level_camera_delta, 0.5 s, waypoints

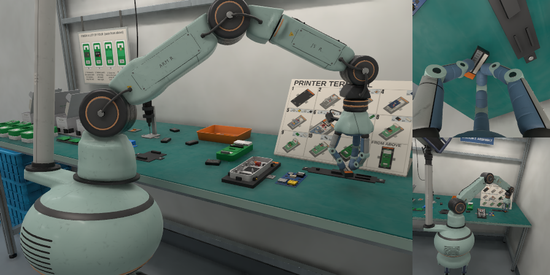R 381 305 821, 1 100 0, 99 0 -15, 8, tips 0 -21 147, 6 4 146, -6 4 145. Base. Camera 1172, -1 25 97, 100 4 0

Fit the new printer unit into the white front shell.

R500481499500500500492t500510496i489492493m510494493 B500500500
